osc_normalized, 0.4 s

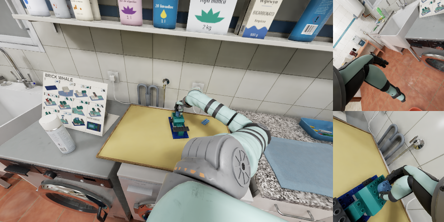R 216 -677 950, 2 1 -100, 73 -68 1, 25, tips 13 19 104, 20 57 105, 5 57 105. L 541 148 1095, 0 0 -100, -100 0 0, 81, tips 13 10 103, 18 -89 104, 3 -90 105. Base. Head -66 36. Camera 69 -82 1431, 28 -74 -61, -91 -41 7

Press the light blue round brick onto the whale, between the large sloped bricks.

[0.003, -0.014, 0.001, 0.000, 0.000, 0.000, 0.74, 0.000, 0.000, 0.000, 0.000, 0.000, 0.000, 0.000, 0.000, 0.000, -0.001, 0.002, 0.001, 0.000, 0.000, 0.000, -1.00, 0.000, 0.000, 0.000, 0.000, 0.000, 0.000, 0.000, 0.000, 0.000, 0.000, 0.000, 0.000, 0.000, 0.000]
